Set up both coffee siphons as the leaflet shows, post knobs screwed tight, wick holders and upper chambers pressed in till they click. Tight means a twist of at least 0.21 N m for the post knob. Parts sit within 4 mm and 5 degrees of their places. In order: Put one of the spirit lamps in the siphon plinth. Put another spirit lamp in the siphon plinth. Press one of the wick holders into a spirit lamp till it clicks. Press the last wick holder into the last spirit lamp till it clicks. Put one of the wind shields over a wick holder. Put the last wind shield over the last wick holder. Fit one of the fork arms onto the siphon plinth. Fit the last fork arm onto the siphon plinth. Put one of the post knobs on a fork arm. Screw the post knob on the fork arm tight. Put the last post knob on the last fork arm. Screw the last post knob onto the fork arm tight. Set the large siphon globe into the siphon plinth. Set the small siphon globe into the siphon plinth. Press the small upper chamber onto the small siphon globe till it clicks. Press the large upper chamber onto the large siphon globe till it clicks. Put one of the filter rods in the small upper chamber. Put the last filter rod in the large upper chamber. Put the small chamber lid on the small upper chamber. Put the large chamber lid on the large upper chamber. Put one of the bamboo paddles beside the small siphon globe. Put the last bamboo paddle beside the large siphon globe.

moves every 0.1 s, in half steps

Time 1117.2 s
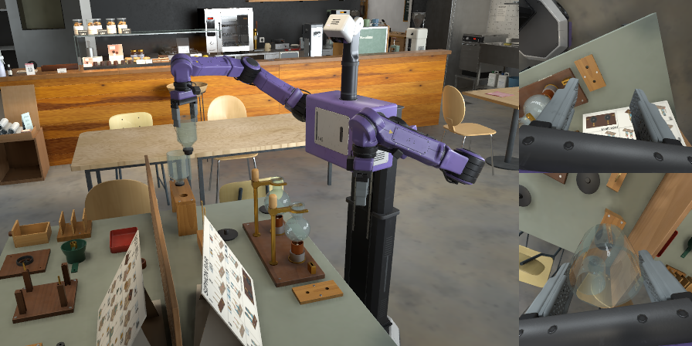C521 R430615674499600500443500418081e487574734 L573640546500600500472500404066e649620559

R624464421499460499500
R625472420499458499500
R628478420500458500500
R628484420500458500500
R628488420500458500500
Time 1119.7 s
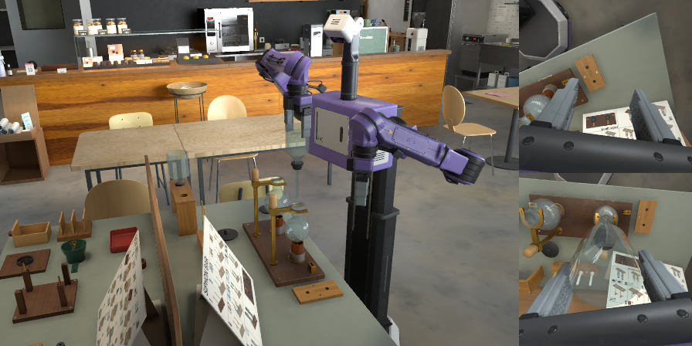C521 R531609609500600500553500415081e510563690 L573640546500600500472500404066e649620559

R504530499499500501500
R507562499
R506594500499500501500
R503608500
R501614501
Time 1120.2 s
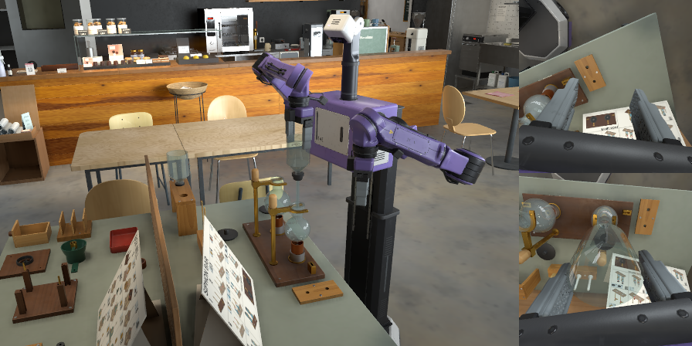C521 R532621609499600499553500415081e506567689 L574640546500600500472500404066e649620559

R501612501
R501598501e479534487
R501582501
R501562501
R500550503
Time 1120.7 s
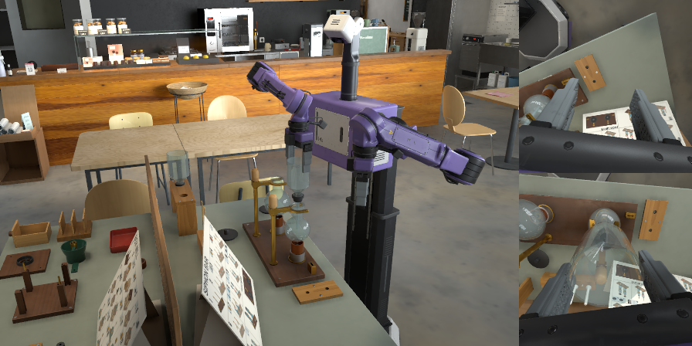C521 R532640609500600499553500415081e502574687 L574640546500600500472500404066e649620559

R500540503
R501534501
R501524501
hold
R500506500
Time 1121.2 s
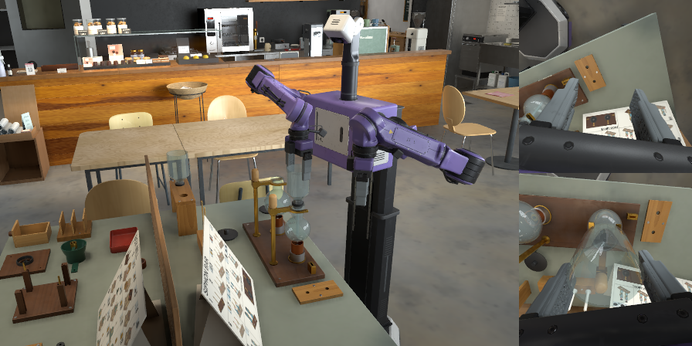C521 R532645609499600499553500415081e501576686 L574640546500600500472500404066e649620559

hold
hold
R499510499
R499516499
R500520500
R500524500
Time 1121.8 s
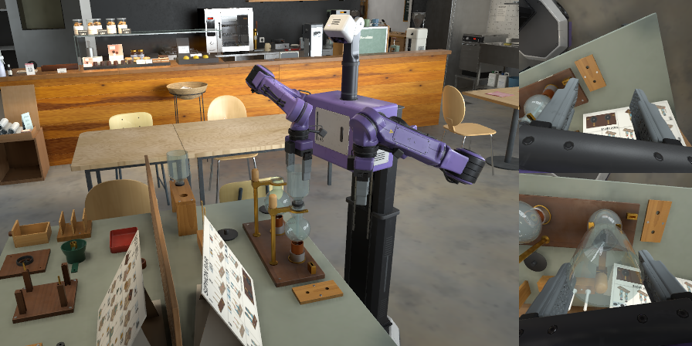C521 R532646609499600499553499415081e500576686 L574640547500600500472500404066e649620559

hold
R499524499
hold
R500522497
R500514497
R500506497
R500504497
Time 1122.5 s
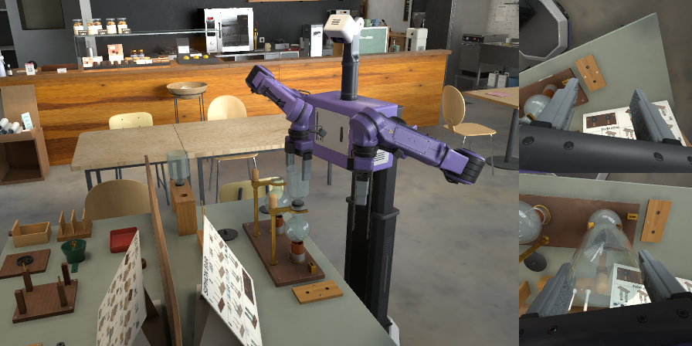C521 R532646609499600499553499415081e500576686 L574640547500600500472500404066e649620559

hold
hold
hold
R500502500
R500500500500500500513
hold
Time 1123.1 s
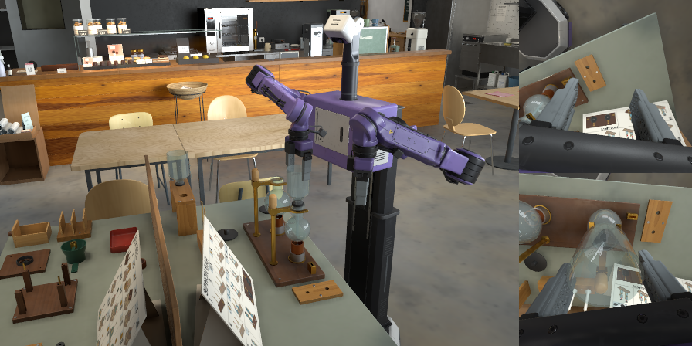C521 R532646609499600499553500415089e500576686 L574640546500600500472500404066e649620559

hold
hold
hold
hold
hold
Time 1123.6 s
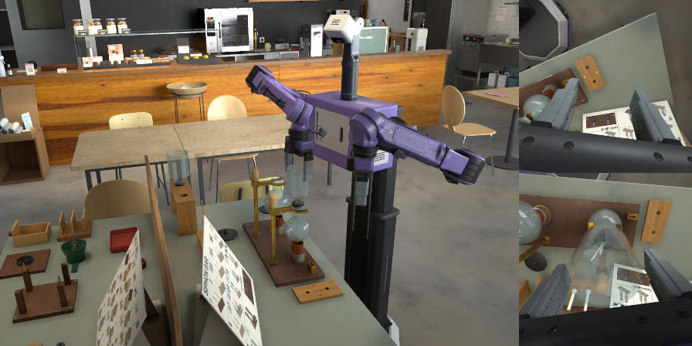C521 R532646609499600499553500415094e500576686 L574640546500600500472500404066e649620559

R499464499
R499426499
R499386501
R493372510500502500500
R465396533500512500500
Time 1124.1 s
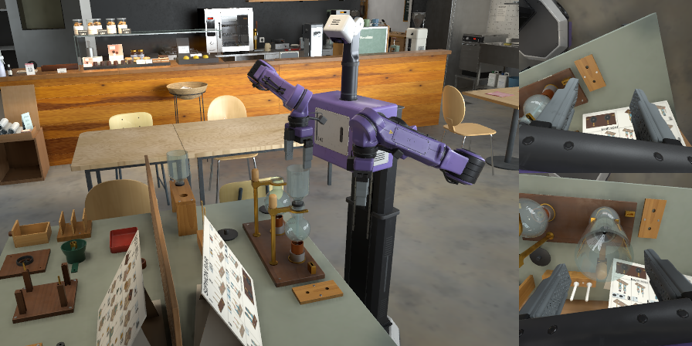C521 R532632609499600499553500415094e503571688 L574640546500600500472500404066e649620559

R432436559500526500500
R403474581501536499500e457482594
R387498593501542499500e451492605
R382508599501544499500
R383512600501544499500
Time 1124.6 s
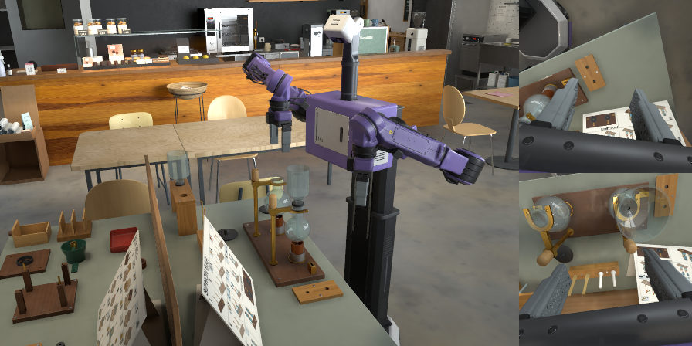C521 R515624623500600499533499406094e496567705 L573640546500600500472500404066e649620559

R384514599503544500500
R384514599501544501500
R384514599501546501500
R384516599501546501500
R383516600501546499500
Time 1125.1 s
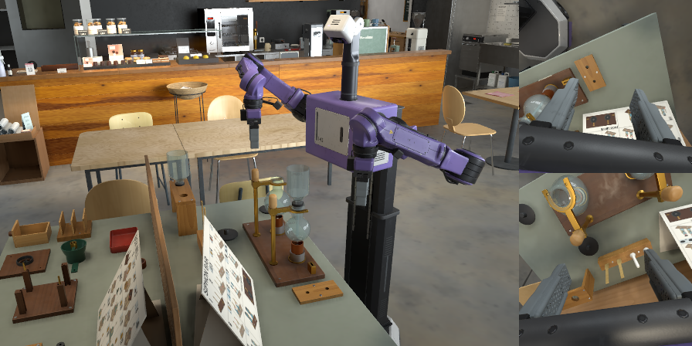C521 R492627642499600499504499400094e490570726 L574640546500600500472500404066e649620559

R384518599501544499500
R384520599501544499500
R384522599503544500500
R384526599501544501500
R383528598501544501500
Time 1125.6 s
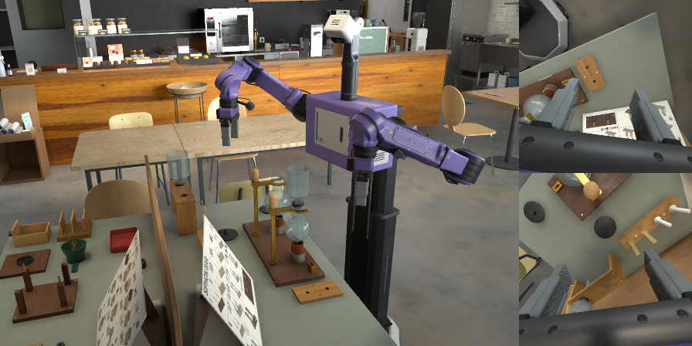C521 R470630661500600499474499403094e488576743 L574640546500600500472500404066e649620559

R386532598501546501500
R386534598503546500500
R386534598503546500500
R383536598501544501500
R384536596501544501500
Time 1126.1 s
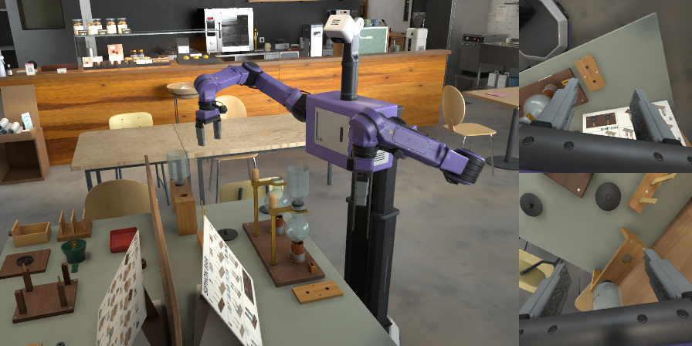C521 R448636680501600500446500416094e488582753 L574640546500600500472500404066e649620559

R384538596501544501500
R386538598501544501500
R384538599501546501500
R386536598501546501500
R387536596501544501500
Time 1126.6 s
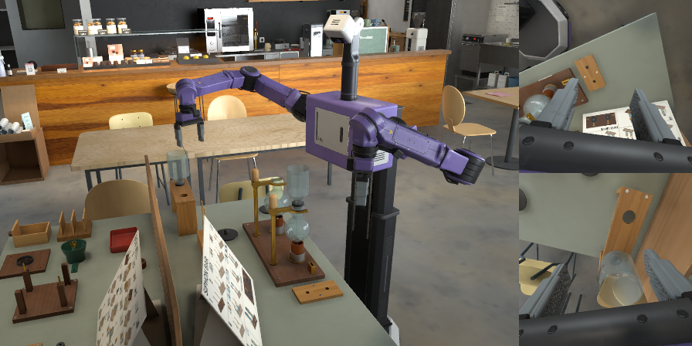C521 R425643698501600499424500435094e487587755 L574640546500600500472500404066e649620559

R399532585501540501500
R415528573501532501500
R442518550501522501500
hold
hold
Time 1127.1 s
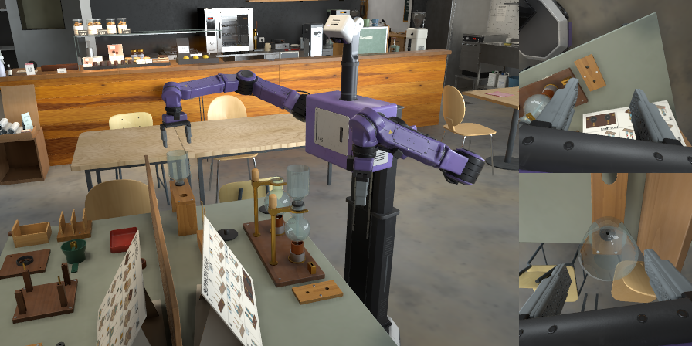C521 R410648711501600499412501452094e484590751 L573640546500600500472500404066e649620559

hold
hold
hold
R500524503495500513500
R500544506490500524500
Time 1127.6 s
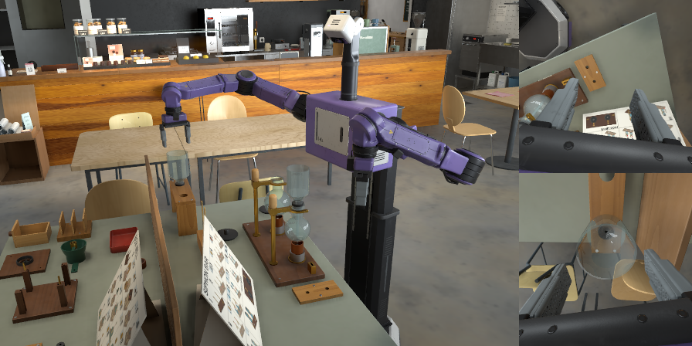C521 R410648711499600500412499453094e484591752 L574640546500600500472500404066e649620559

R503556506488500522500
R503552503
R497536497
R490524493
R489520491502500496500
